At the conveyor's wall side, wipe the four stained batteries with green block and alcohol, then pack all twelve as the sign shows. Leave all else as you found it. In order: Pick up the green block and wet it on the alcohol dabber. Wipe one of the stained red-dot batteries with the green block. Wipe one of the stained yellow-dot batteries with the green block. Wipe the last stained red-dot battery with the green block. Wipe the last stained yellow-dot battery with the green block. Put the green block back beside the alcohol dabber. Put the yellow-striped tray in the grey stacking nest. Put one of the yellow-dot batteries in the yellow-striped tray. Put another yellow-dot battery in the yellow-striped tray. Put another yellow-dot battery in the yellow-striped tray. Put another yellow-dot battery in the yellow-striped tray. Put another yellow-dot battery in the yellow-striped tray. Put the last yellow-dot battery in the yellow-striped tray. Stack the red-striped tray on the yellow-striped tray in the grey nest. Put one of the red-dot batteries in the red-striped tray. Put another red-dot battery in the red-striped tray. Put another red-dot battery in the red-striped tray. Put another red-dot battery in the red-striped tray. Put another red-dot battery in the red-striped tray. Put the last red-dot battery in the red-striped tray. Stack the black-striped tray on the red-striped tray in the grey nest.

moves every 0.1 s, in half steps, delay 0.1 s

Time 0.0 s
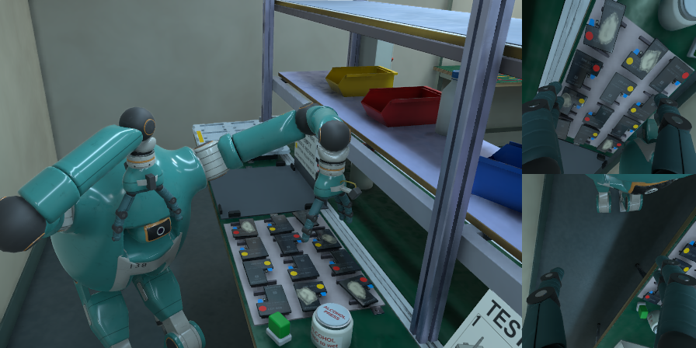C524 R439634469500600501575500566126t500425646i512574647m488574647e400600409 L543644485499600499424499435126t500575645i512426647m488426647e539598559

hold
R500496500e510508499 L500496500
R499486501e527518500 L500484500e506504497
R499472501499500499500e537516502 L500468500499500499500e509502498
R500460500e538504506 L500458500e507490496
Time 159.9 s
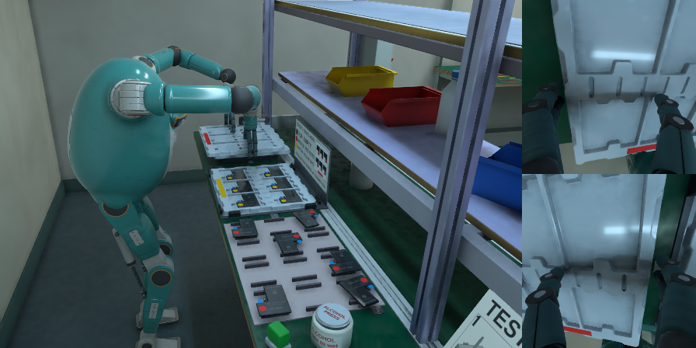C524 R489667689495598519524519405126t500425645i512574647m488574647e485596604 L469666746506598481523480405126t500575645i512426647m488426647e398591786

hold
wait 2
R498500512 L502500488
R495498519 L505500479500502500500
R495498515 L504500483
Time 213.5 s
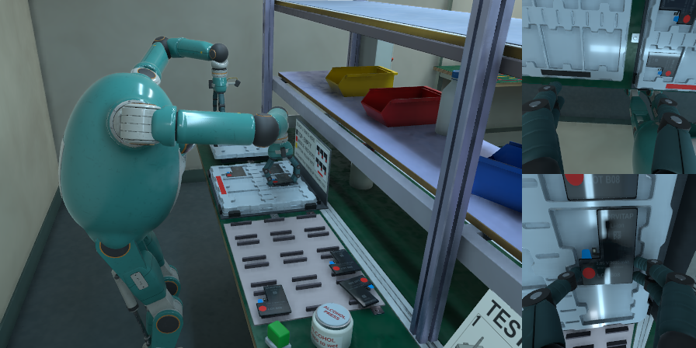C524 R521673615510599497596491525071t500453645i512541646m488541646e504602544 L463629677500600500523500403126t500576646i512426647m488426647e401573720

Rt500497500i500504500m500504500
Rt500496500i500506500m500505500
Rt500493500i500511500m500508500
Rt500493500i500513500
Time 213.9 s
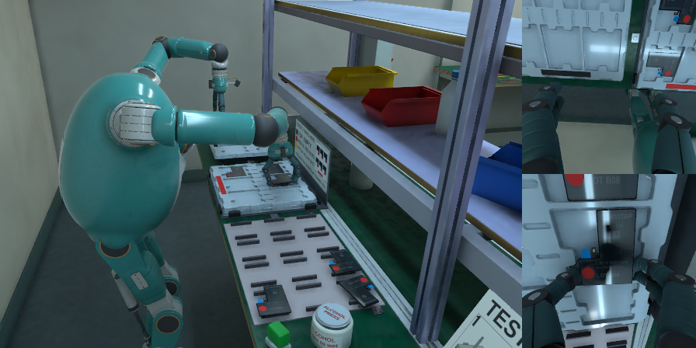C524 R521673616510599497596491525076t500450645i512542646m488545646e504602544 L463629677500600500523500403126t500576646i512426647m488426647e401573720

Rt500493501i500514500
Ri500506500
R497504499500498500500t500495500i500499500
Rm500501500
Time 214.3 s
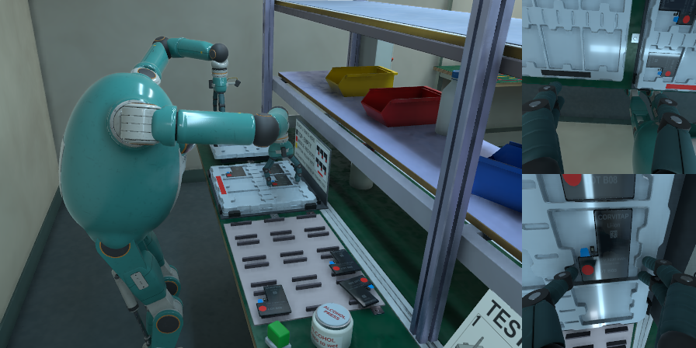C524 R522672616510599497596491525089t500446646i512555647m488550646e504602544 L463629677500600500523500403126t500576646i512426647m488426647e401573720

R497504499i500497500
R499492498501500504500
R500478494504500509500
R505466474504500511500
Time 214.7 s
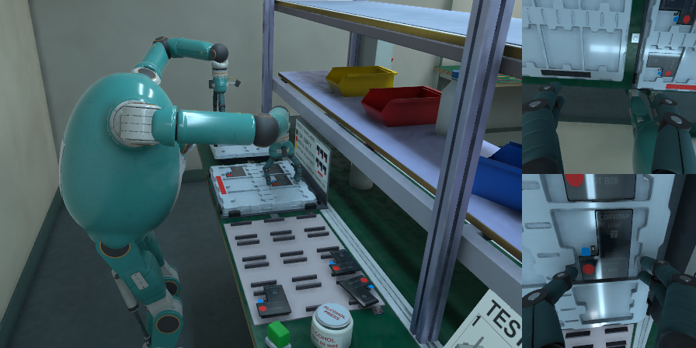C524 R522671615507600498597494525089t500445646i512552647m488551647e504602543 L463629677500600500523500403126t500576646i512426647m488426647e401573720

R514466447504498511500t500499500
R525480413504498509500t500504500
R532494389t500505500
R534500378e498490394
